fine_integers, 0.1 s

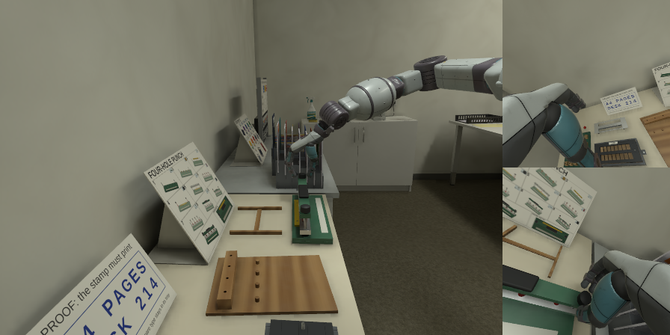R 586 -643 122, -1 -1 -100, 90 -43 0, 37, tips 21 29 153, 33 87 155, 9 87 154. L 725 149 589, 0 0 -100, -99 -12 0, 119, tips 22 14 152, 30 -130 154, 6 -130 154. Camera 868 541 479, -7 -96 -26, -100 8 -4
58560,-64251,12196,26506,16731,-195,3747,2133,2883,15316,3346,8668,15462,912,8672,15436,72454,14897,58905,-23478,20871,23,11900,2152,1358,15193,2991,-12961,15359,582,-13014,15447

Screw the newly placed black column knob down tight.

58492,-64305,12196,24276,19838,91,3751,2139,2819,15358,3349,8614,15460,913,8689,15443,72460,14870,58941,-23471,20865,26,11900,2151,1358,15193,2991,-12961,15359,581,-13015,15447
